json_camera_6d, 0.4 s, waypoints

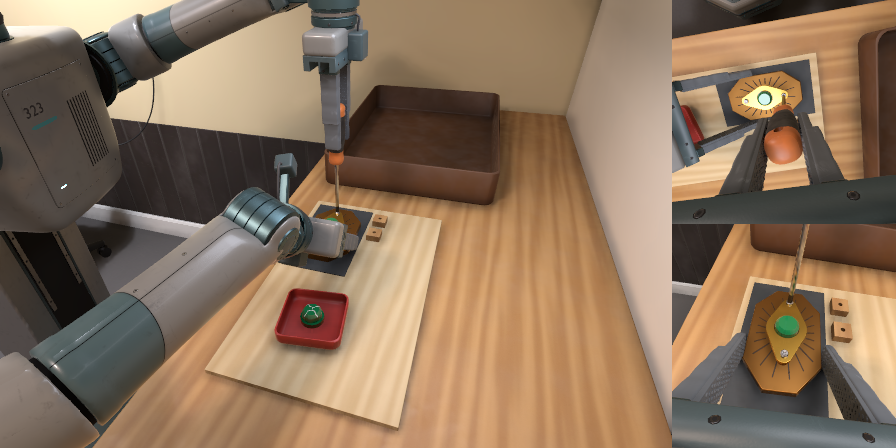R -18 23 705, 26 8 96, 95 16 -27, 88. L 2 -142 662, 3 81 58, 33 -56 76, 32. Base. Camera 1256, -2 -81 -58
{"right": {"position": [-0.018, 0.023, 0.705], "rotation": [0.177, -0.984, 0.033, 0.950, 0.162, -0.266], "gripper": 0.088}, "left": {"position": [0.002, -0.142, 0.662], "rotation": [-0.944, -0.171, 0.282, 0.328, -0.560, 0.761], "gripper": 0.032}, "base": [0.000, 0.000, 0.000]}

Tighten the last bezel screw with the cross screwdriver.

{"right": {"position": [-0.018, 0.024, 0.705], "rotation": [0.177, -0.984, 0.036, 0.951, 0.161, -0.265], "gripper": 0.077}, "left": {"position": [0.003, -0.147, 0.660], "rotation": [-0.973, -0.111, 0.202, 0.229, -0.569, 0.790], "gripper": 0.000}, "base": [0.000, 0.000, 0.000]}
